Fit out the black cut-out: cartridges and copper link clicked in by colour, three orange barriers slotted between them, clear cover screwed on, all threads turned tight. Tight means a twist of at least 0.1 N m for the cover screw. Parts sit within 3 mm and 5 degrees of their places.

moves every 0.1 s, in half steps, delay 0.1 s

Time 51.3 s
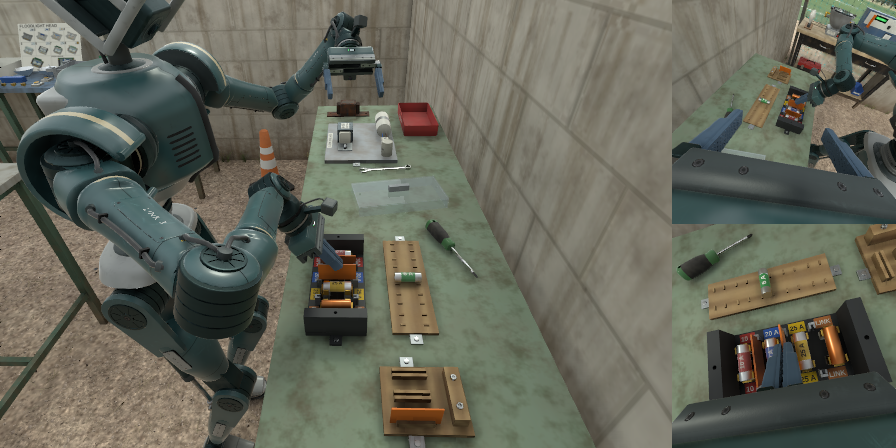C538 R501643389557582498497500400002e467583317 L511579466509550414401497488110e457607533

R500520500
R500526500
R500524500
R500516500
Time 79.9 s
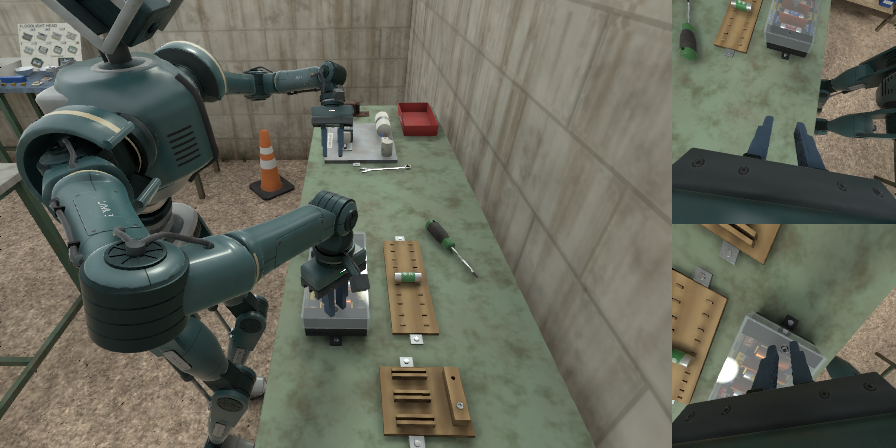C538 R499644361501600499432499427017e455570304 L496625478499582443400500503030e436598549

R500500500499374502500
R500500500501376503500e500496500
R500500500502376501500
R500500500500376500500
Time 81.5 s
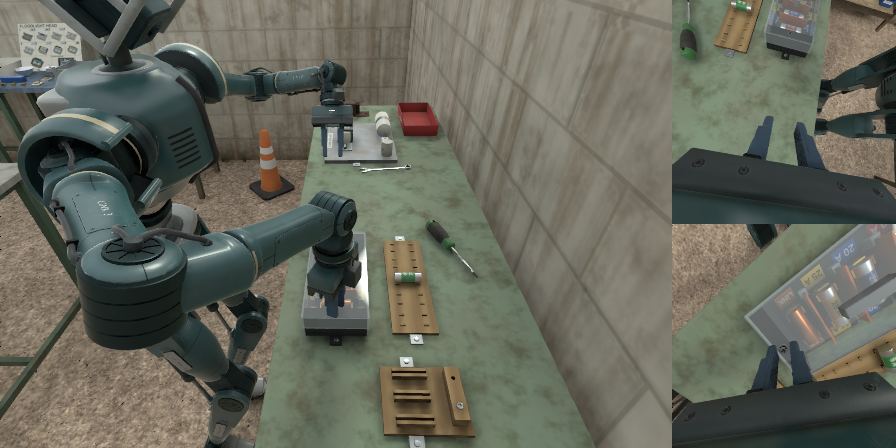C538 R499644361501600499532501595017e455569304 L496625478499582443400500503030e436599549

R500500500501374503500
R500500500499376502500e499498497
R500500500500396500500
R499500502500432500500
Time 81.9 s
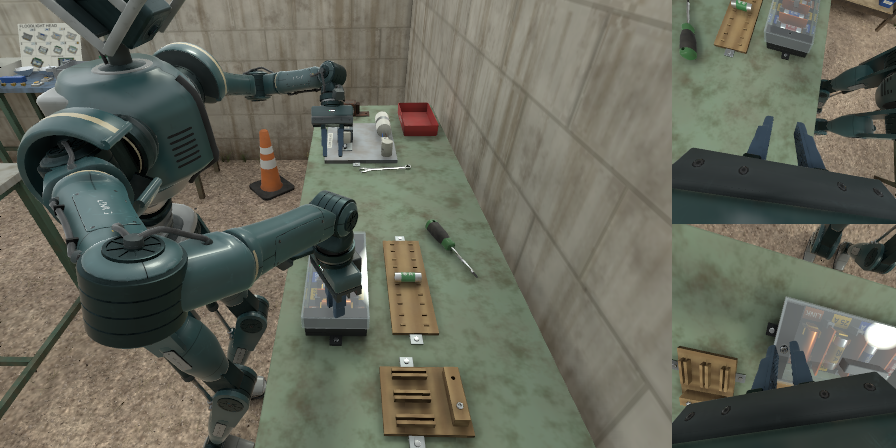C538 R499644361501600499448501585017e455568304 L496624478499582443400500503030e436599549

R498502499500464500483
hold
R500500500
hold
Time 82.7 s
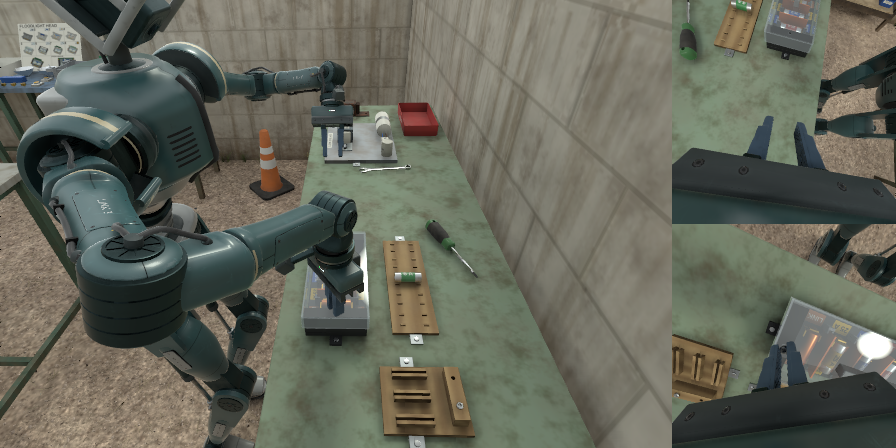C538 R499644361501600499455501589010e455568304 L496625478499582443400500503030e436599549

R500500500501618498500
R499500502501620498500e500498500
R499500502501618498500
R499500502501618498500
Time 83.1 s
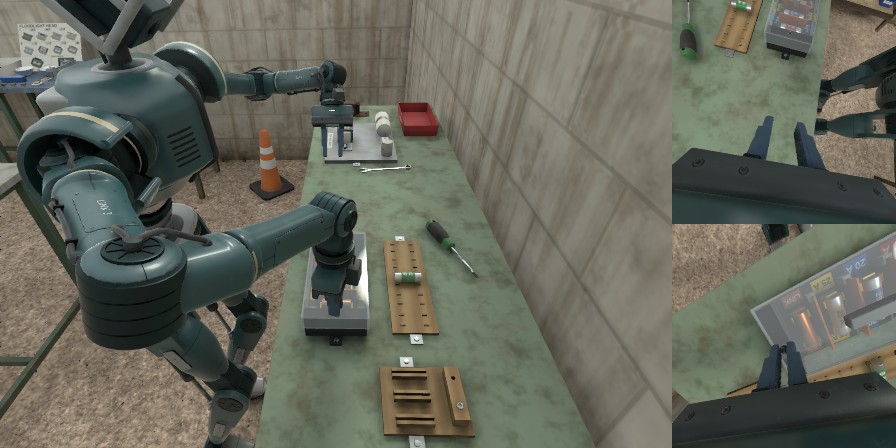C538 R499644360501600499537501593010e455569304 L496624478499582443400500503030e436599549

R499500502501618498500
R499500502501618498500e501496503
R499500502501618498500
R501500503501618498500
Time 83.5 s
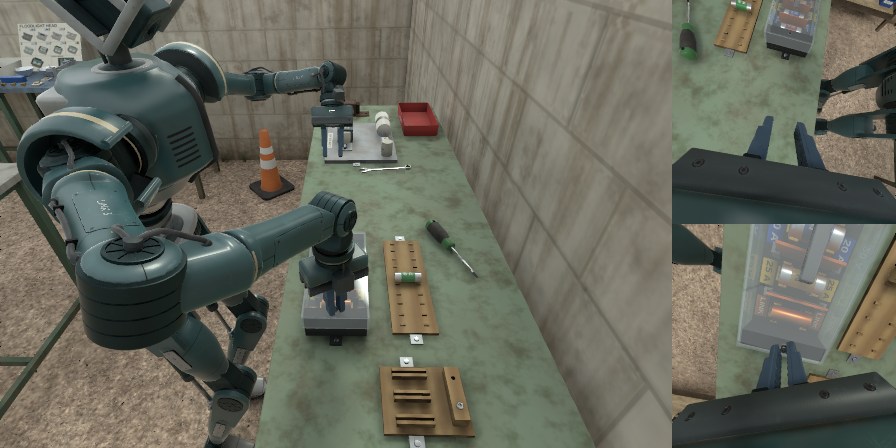C538 R499644360501600499594499535010e455569304 L496625478499582443400500503030e436599549

R501500503501618498500
R501500503501618498500
R501500503501618498500e503498503
R501500503501618498500
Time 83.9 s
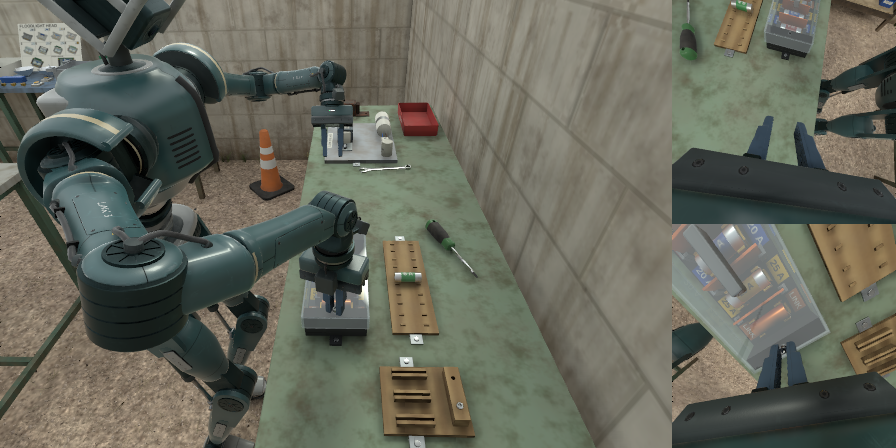C538 R499644360500600498589499454010e455569304 L496624478499582443400500503030e436599549

R501500503499618497500
R501500503499618497500
R502500501499616497500e500502500
R502500501499616497500
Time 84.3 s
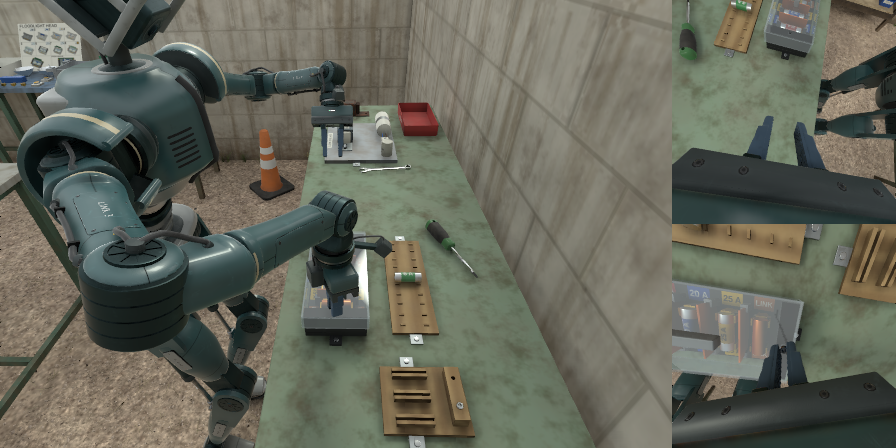C538 R499644360500600498524498403010e455570304 L496625478499582443400500503030e436599549

R502500501499618497500e500498500
R502500501499620497500
R502500501499620497500
R502502501501620498500e500500500
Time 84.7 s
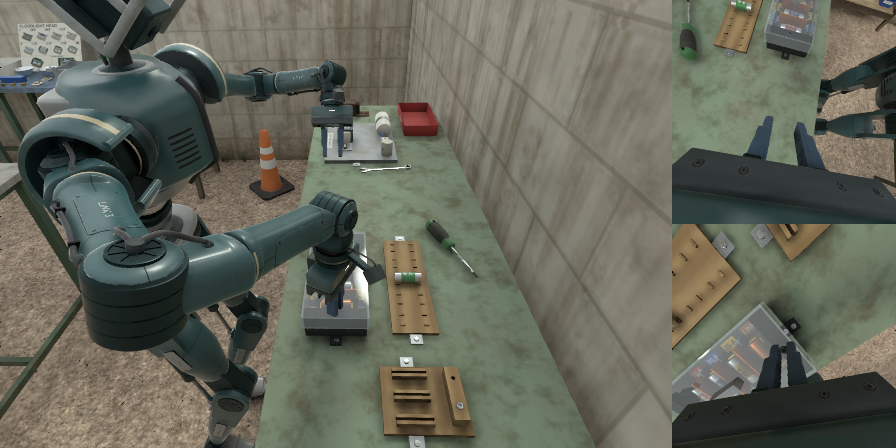C538 R499644361500600498444499417010e455570304 L496625478499582443400500503030e436599549

R502502501501618498500
R502502501499618497500
R502502501499618497500
R502502501501620498500e497500497
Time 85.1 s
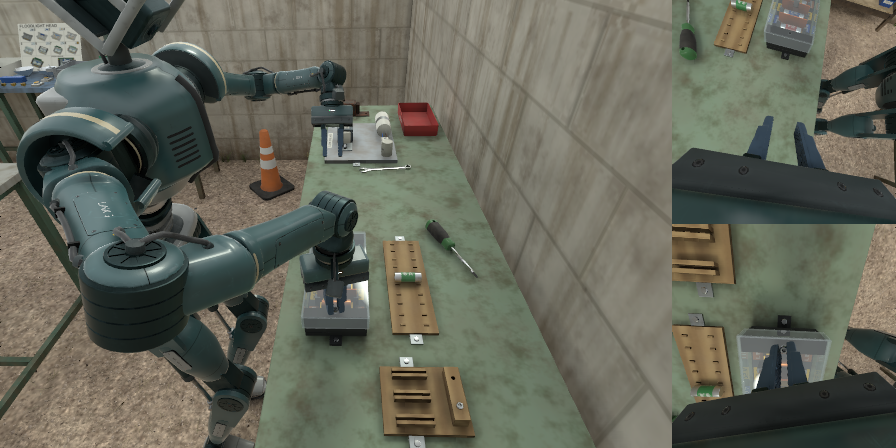C538 R499644361500600498401500486010e455570304 L496625478499582443400500503030e436599549

R500502500501594498500
R500500500501548498500
hold
hold
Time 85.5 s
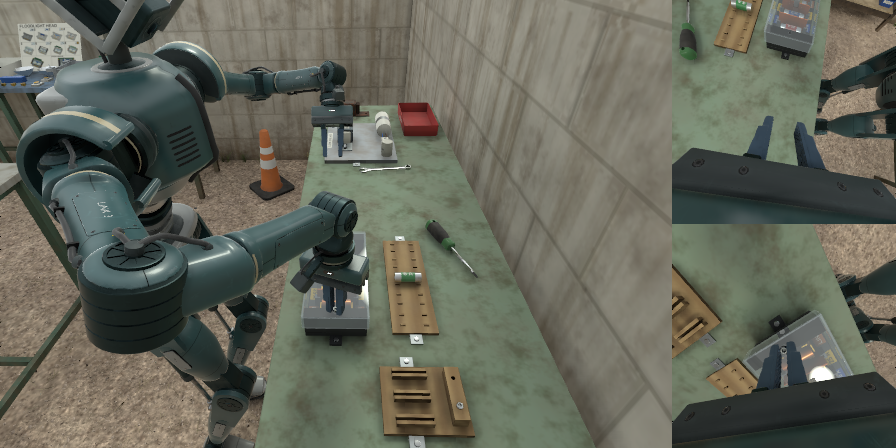C538 R499644361501600499408501538010e454570304 L496625478499582443400500503030e436599549

hold
R500500500500500500510
R500500500500500500508
hold
hold
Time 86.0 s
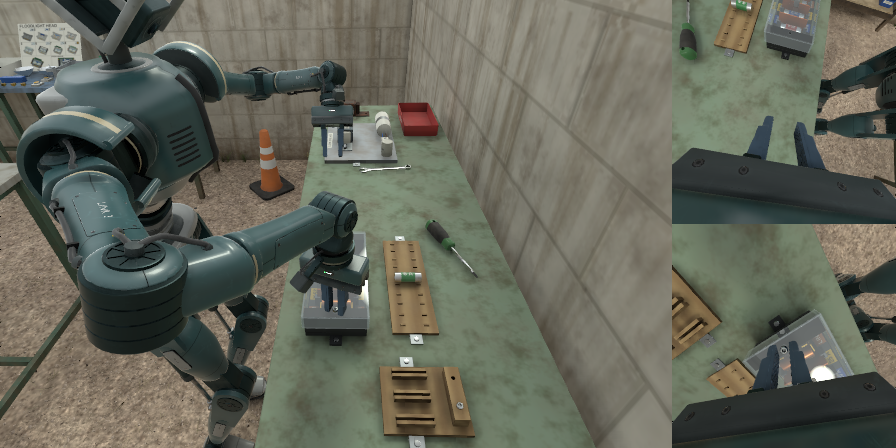C538 R499644361501600499408501538018e454570304 L496625478499582443400500503030e436599549

R500500500500472500500
R500500500499426502500
R500500500499390502500
R500502500499378502500e503494503
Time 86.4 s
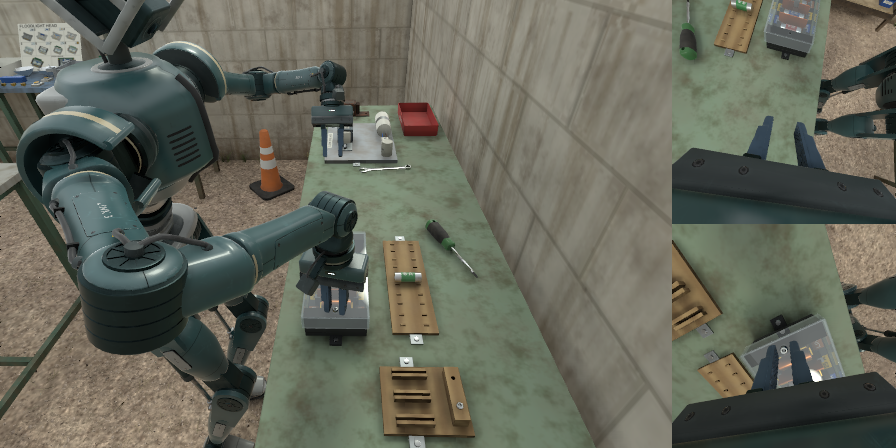C538 R499644361500600499401501516018e454570304 L496625478499582443400500503030e436599549

R500502500500374500500
R500500500500374500500
R500498500501376503500
R500500500499374502500e502494501
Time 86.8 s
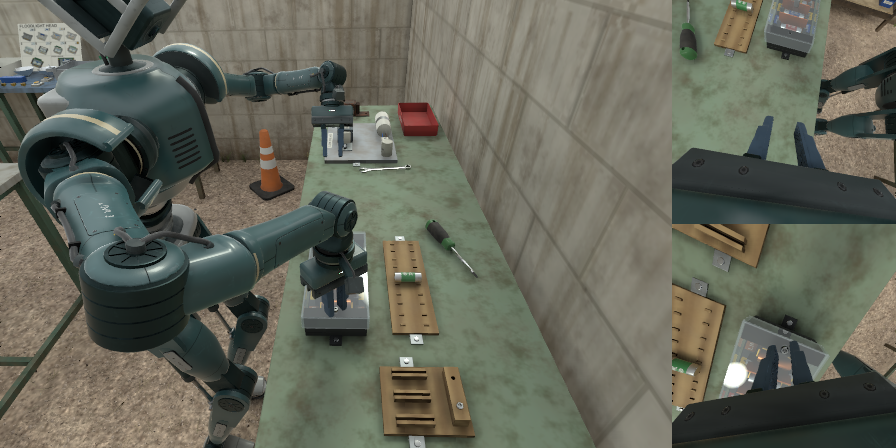C538 R499645361501600498425500434018e455570304 L496625478499582443400500503030e436599549

R500500500499374502500
R500500500499376502500
R500502500501376503500
R502500501502374501500e498496499
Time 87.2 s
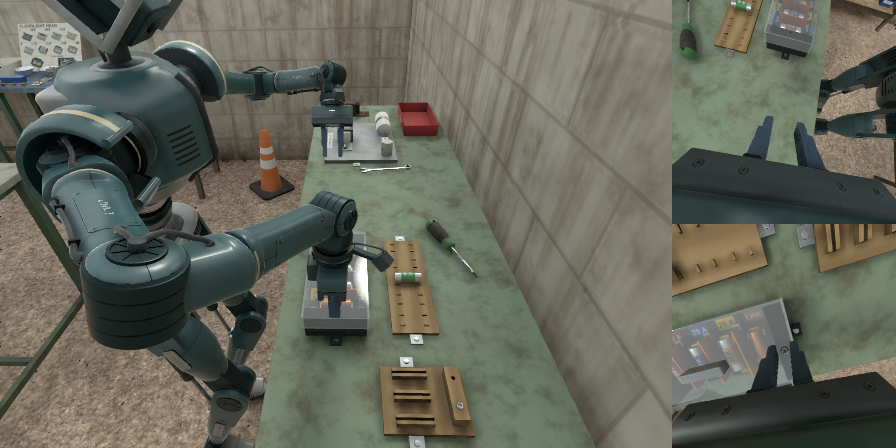C538 R499645361500600498503498400018e455569304 L496625478499582443400500503030e436598549

R501500498502376501500
R500498500500374500500
R500498500499374502500
R500500500499376502500e503494503
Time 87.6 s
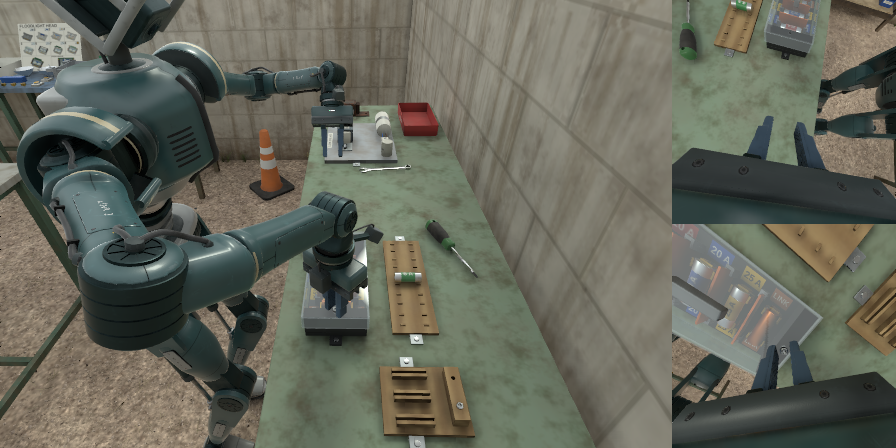C538 R499644361501600499580498440018e455569304 L496625478499582443400500503030e436599549

R500502500499374502500
R500500500502376501500
R500500500501376503500
R500500500499374502500e500496500
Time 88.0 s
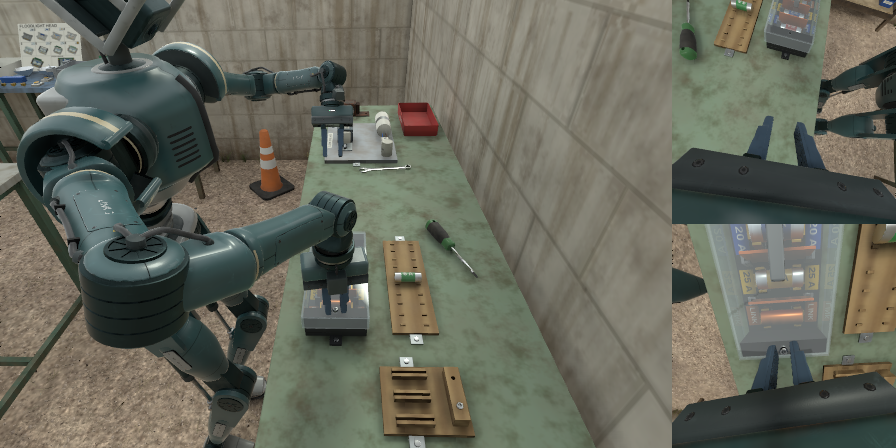C538 R499645361501600499597499524018e455569304 L496625478499582443400500503030e436599549

R500500500499374502500
R500498500500376500500
R500500500501374503500e500494500
R500502500499374502500
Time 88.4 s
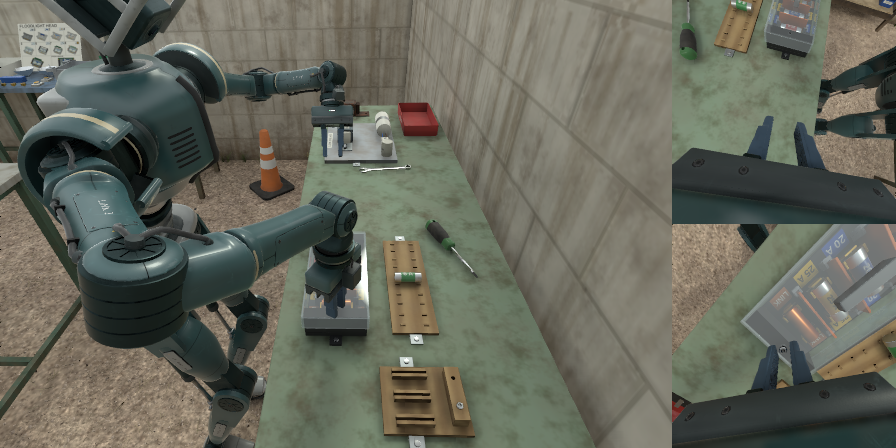C538 R499644361501600499542501591018e455569304 L496625478499582443400500503030e436599549

R500500500499374502500
R500500500499374502500
R500500500499396502500
R500500500500432500500
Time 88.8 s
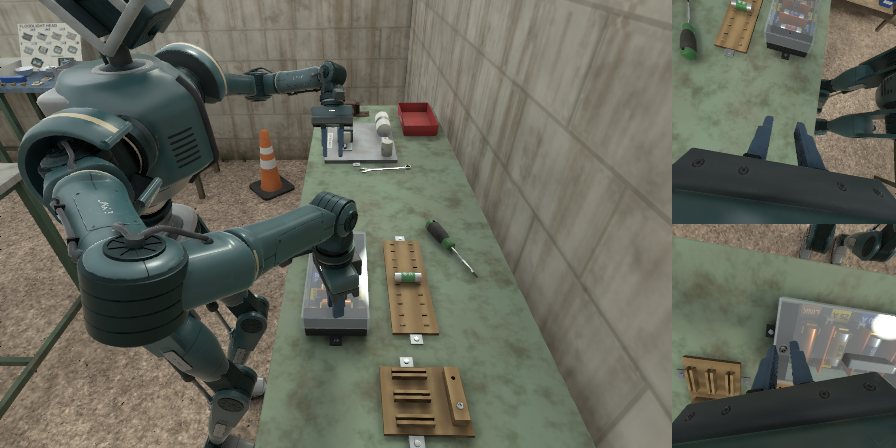C538 R499644361501600499456501590018e455569304 L496625478499582443400500503030e436599549

R500500500500464500482
Re500494500
hold
R500500500
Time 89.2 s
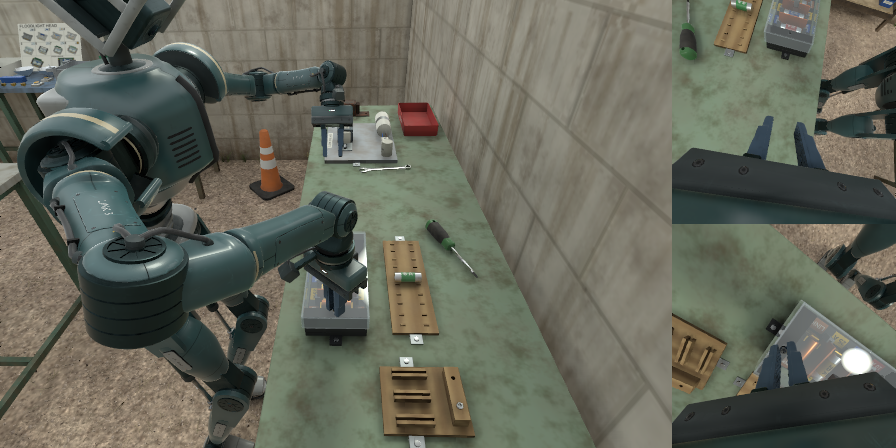C538 R499644361501600499429501570010e455569304 L496625478499582443400500503030e436599549

R500500500500526500500
R500500500500570500500
R500500500501604498500
R500500500501616498500e498498499
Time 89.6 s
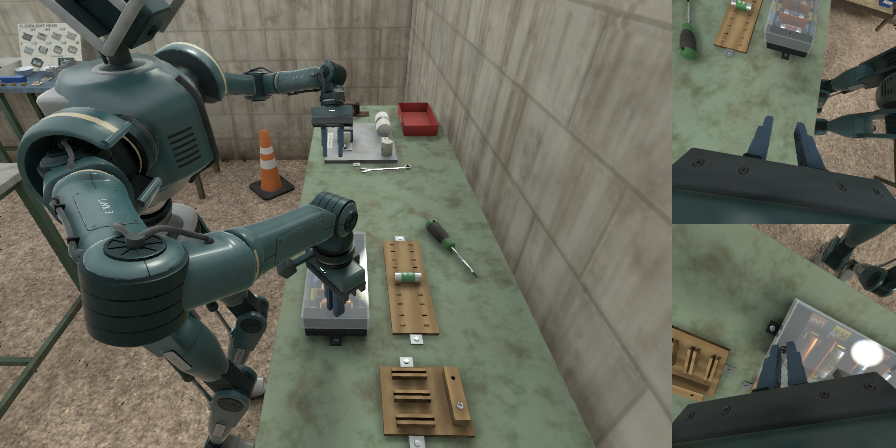C538 R499644361501600499446501584009e455568305 L496625478499582443400500503030e436599549

R500500500501618498500
R499500502501618498500
R499500502501618498500
R499500502501620498500e500498500
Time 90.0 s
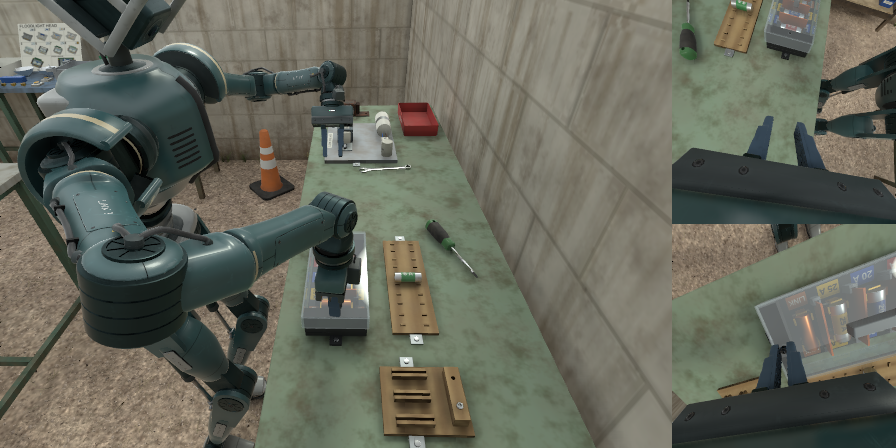C538 R499645360501600499525501597009e455569304 L496625478499582443400500503030e436599549

R499500502501618498500
R499500502501618498500
R499500502501618498500e500498500
R501500503501618498500
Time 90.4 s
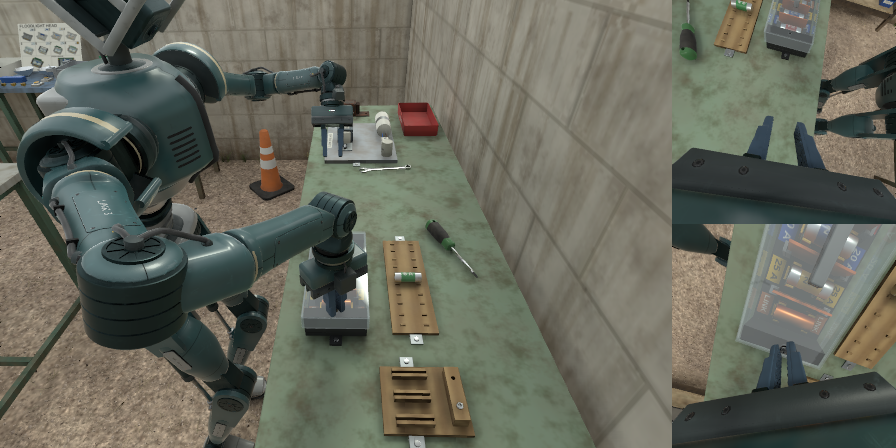C538 R499645360501600498589500545009e455569304 L496625478499582443400500503030e436599549

R501500503501618498500
R501500503501618498500
R501500503501618498500e500500500
R501500503501618498500
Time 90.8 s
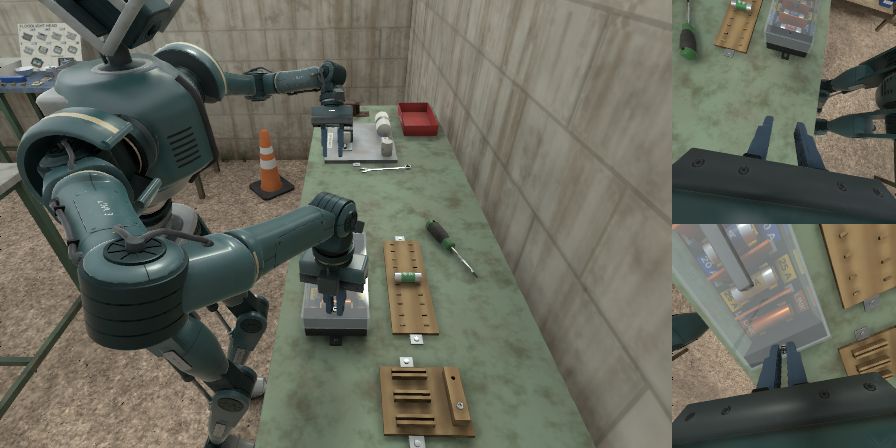C538 R499645360500600498593499464009e455569304 L496625478499582443400500503030e436599549

R501500503499618497500
R501500503499618497500
R502500501499618497500e500498500
R502500501501618496500
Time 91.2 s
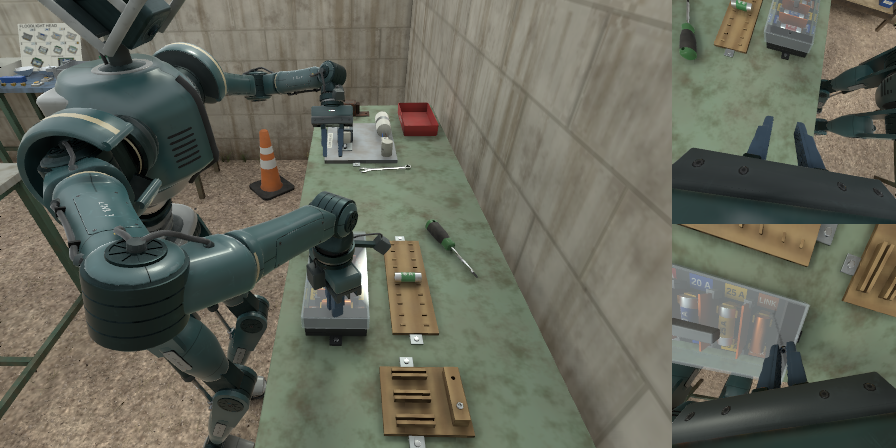C538 R499645360500600498535498406009e455570304 L496625478499582443400500503030e436599549

R502500501499618497500
R502500501499618497500
R502500501501618498500e500498500
R502500501501620498500
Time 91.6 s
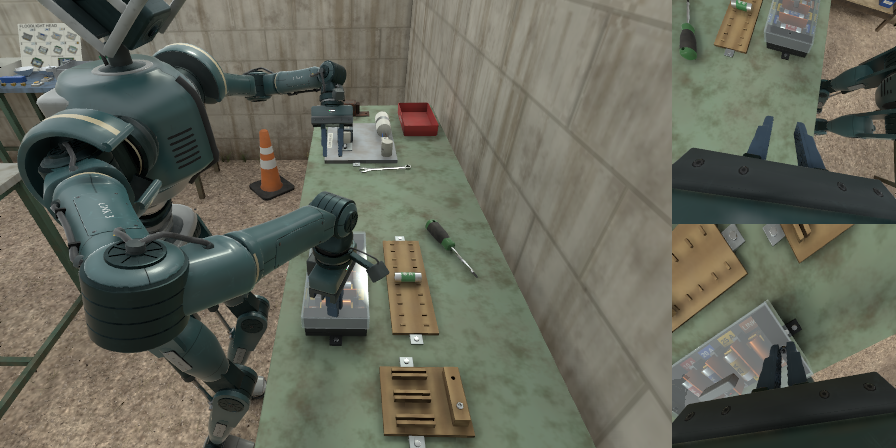C538 R499645361500600498455499411009e455570304 L496624478499582443400500503030e436599549

R502500501499618497500
R502500501499620497500
R502500501501618498500e500500500
R502500501501618498500
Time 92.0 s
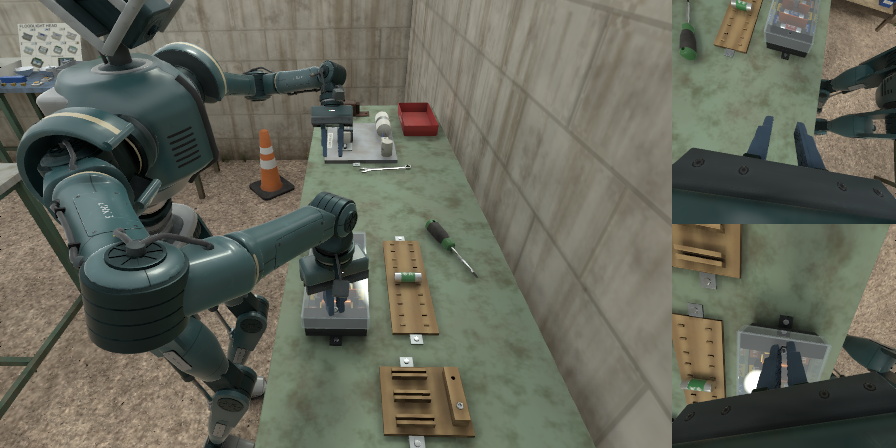C538 R499645361500600498403500475009e455570304 L496625478499582443400500503030e436599549

R500500500501592498500
R500500500500550500500
hold
hold
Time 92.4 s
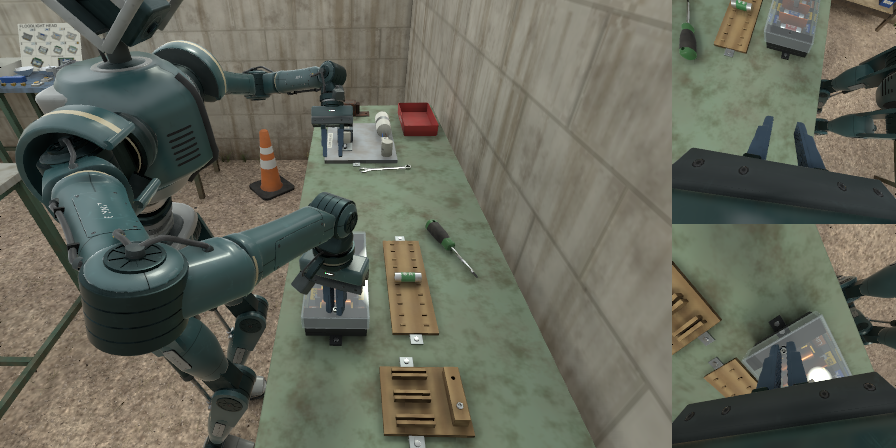C538 R499645361500600499407501537009e454571304 L496625478499582443400500503030e436598549

hold
R500500500500500500510
R500500500500500500508
hold
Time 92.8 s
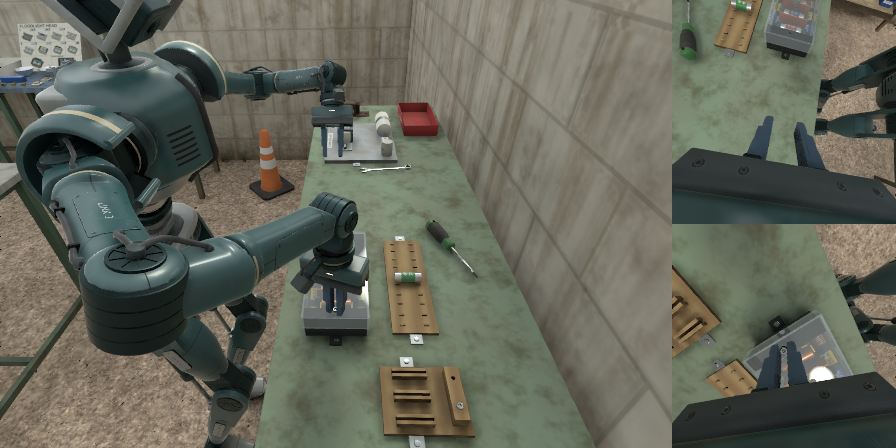C538 R499645361500600499407501538015e455571304 L496625478499582443400500503030e436598549

hold
R500500500500472500500
R500500500500426500500e501494503
R500500500500390500500
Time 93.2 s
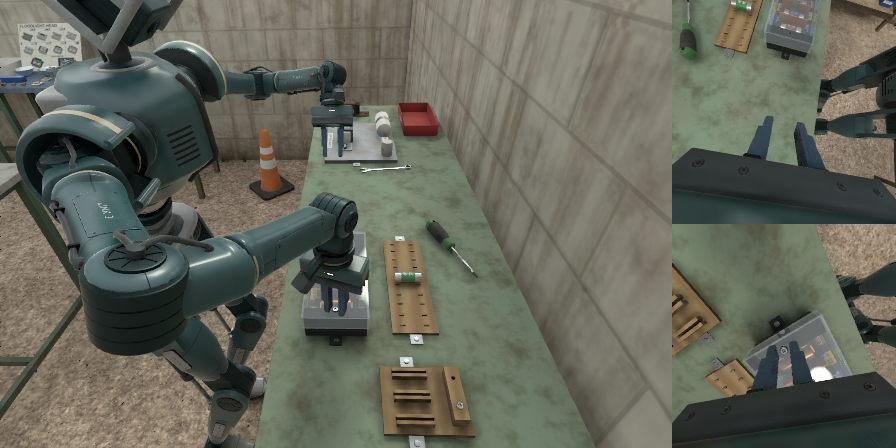C538 R499645361500600499405501532017e455571304 L496625478499582443400500503030e436598549

R500500500499378502500
R500500500499376502500
R500502500499374502500e502496501
R500500500501374503500
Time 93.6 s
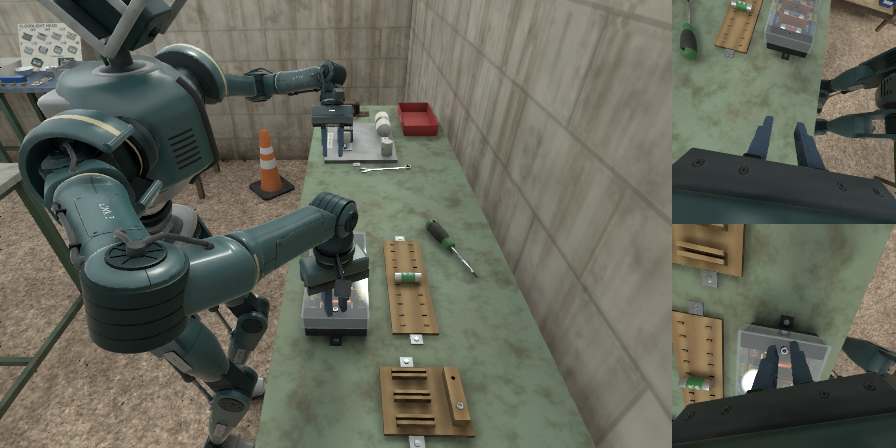C538 R499645361500600498412500453017e455570304 L496624478499582443400500503030e436600549

R500500500501376503500
R500500500500374500500e500496500
R500500500500374500500
R500500500500374500500
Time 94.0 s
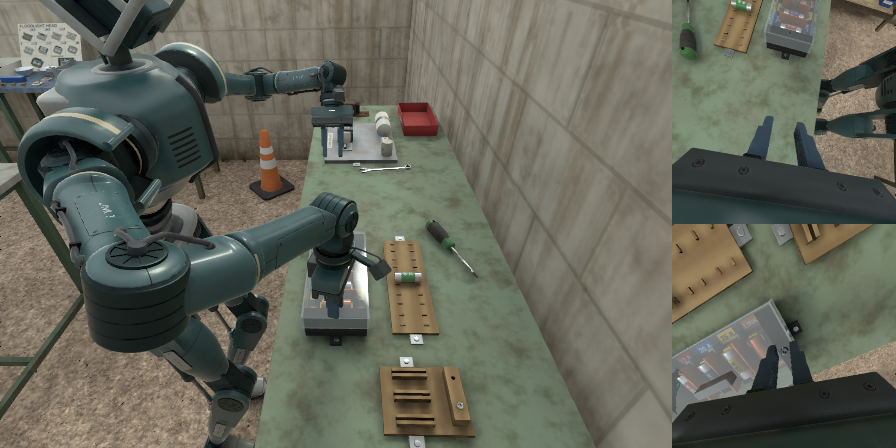C538 R499645361500600498482499402017e455570304 L496625478499582443400500503030e436599549

R500502500499374502500
R500500500499376502500e500496500
R500500500501376503500
R500500500501376503500
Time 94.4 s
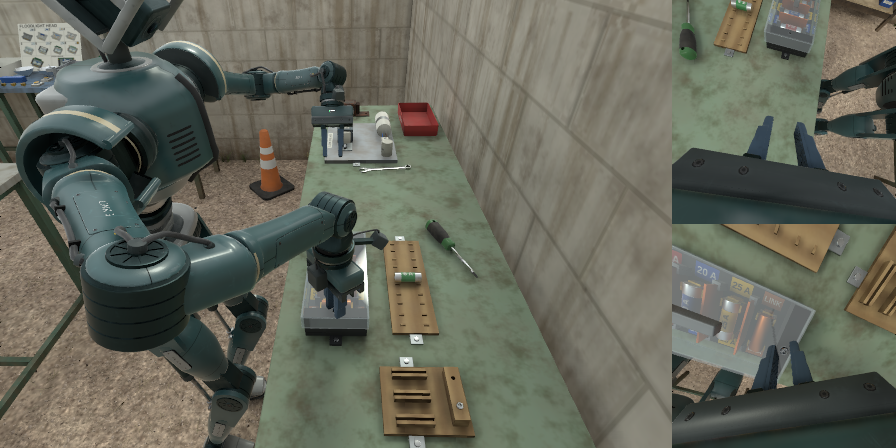C538 R499645361501600498565498424017e455569304 L496625478499582443400500503030e436598549

R500500500499376502500e500496500
R500500500500374500500
R500500500499374502500
R500500500499376502500
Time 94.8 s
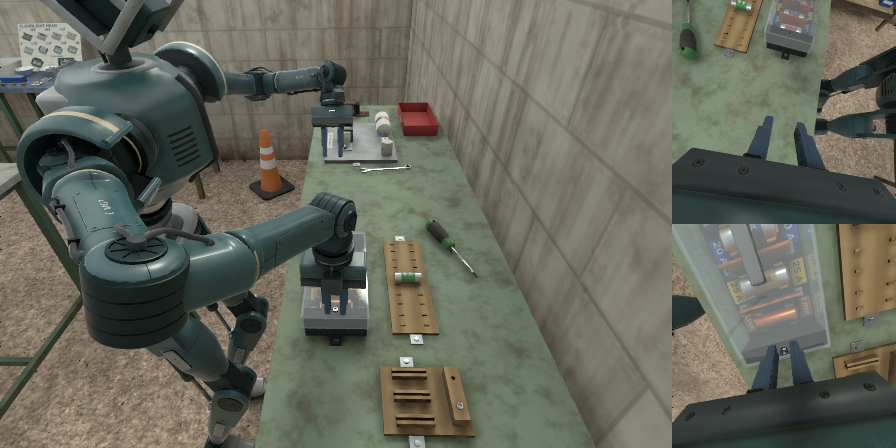C538 R499645361501600498600499503017e455569304 L496625478499582443400500503030e436599549

R500500500501376503500e500494500
R500500500501376503500
R500500500499376502500
R500500500500374500500
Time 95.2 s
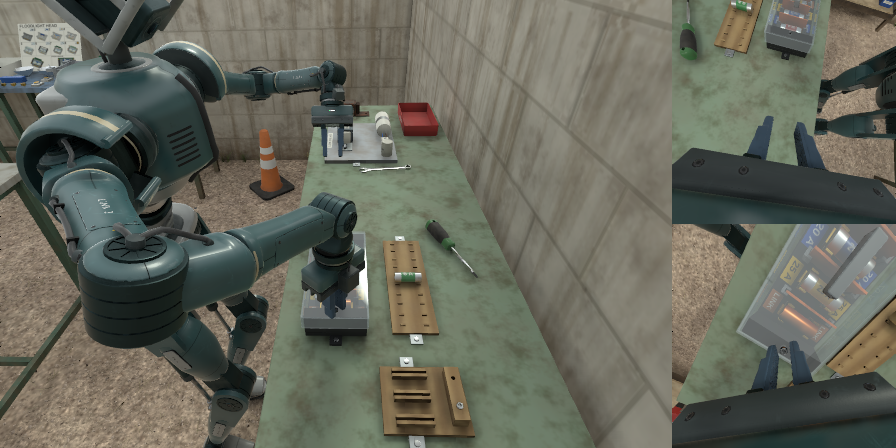C538 R499645361501600499561500579017e455569304 L496624478499582443400500503030e436598549

R500500500502374501500e498496499
R500500500499376502500
R500500500499376502500
R500500500499396502500
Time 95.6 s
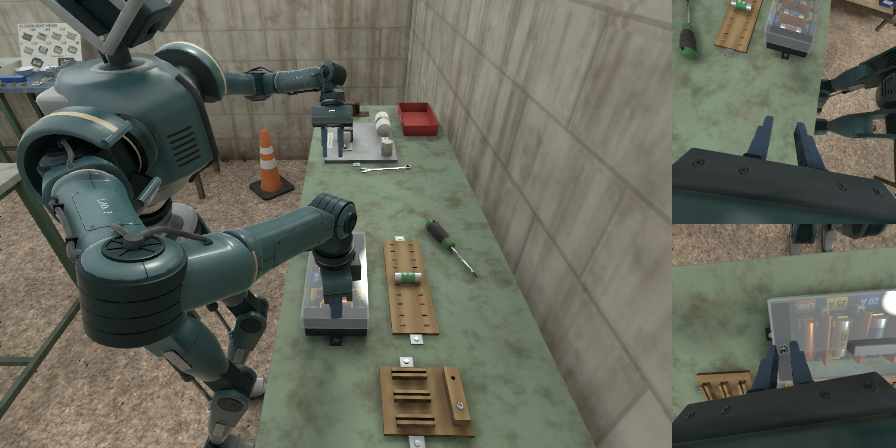C538 R499645361501600499477501597017e455568304 L496625478499582443400500503030e436599549

R501500498500432500500
R500500500500464500483
hold
hold
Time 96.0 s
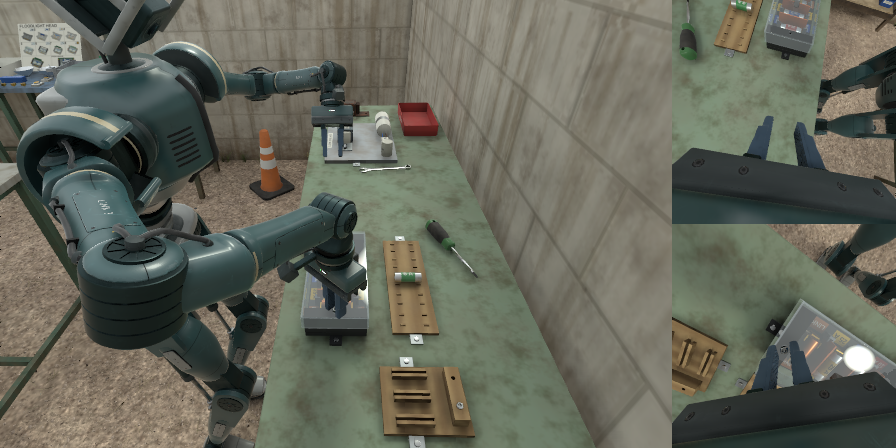C538 R499645361501600499430501572015e455569304 L496625478499582443400500503030e436599549

hold
R500500500500526500500e500494500
R500500500500570500500
R500500500500604500500
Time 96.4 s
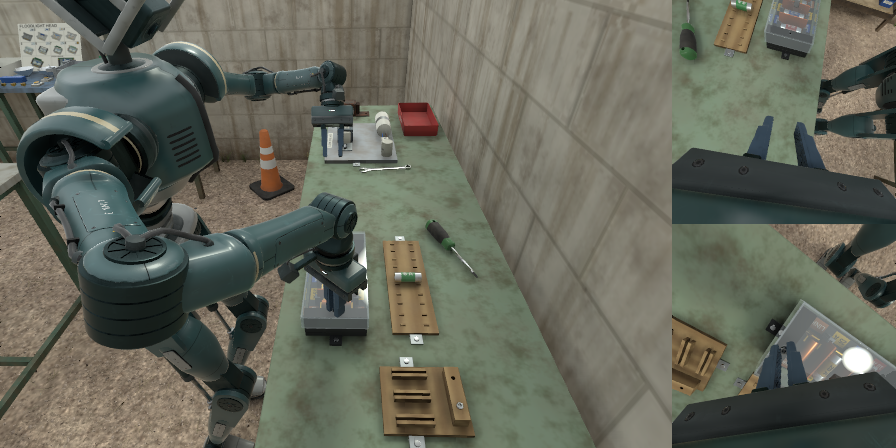C538 R499645361501600499433501575010e455569304 L496625478499582443400500503030e436599549

R500500500501616498500e501500503
R500500500501618498500
R500500500499620497500
R499500502498618499500
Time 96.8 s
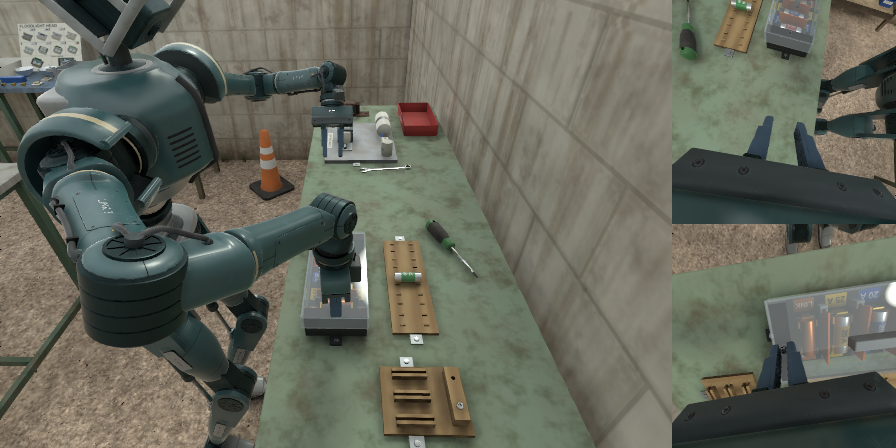C538 R499645360501600499505501600010e455568304 L496625478499582443400500503030e436599549

R499500502498620499500e502498501
R499500502499620497500
R499500502499618497500
R499500502501618498500e500500500
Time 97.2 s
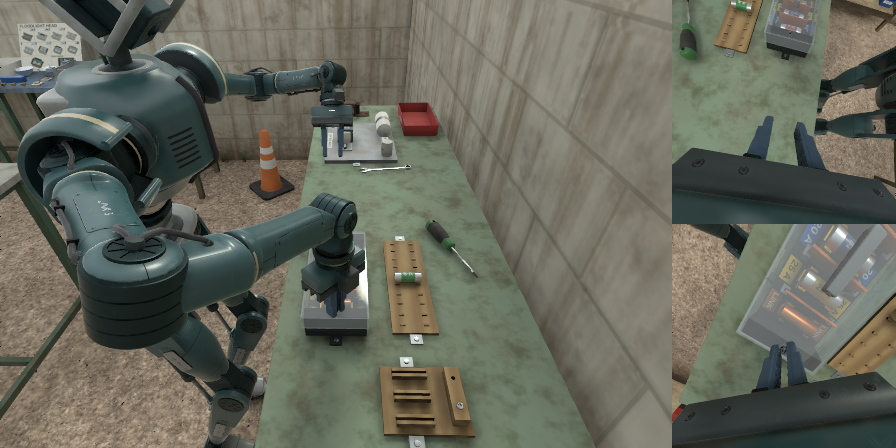C538 R499645360501600499578500563010e455569304 L496625478499582443400500503030e436599549

R501500503500618500500
R501500503501618498500
R501500503501618498500
R501500503501618498500e500500500
